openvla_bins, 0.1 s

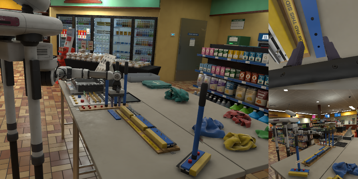R -139 117 1602, -7 97 24, -90 4 -43, 46. Base. Camera 583, 6 -97 -24

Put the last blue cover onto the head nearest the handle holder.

128 128 128 128 128 128 106 128 128 128
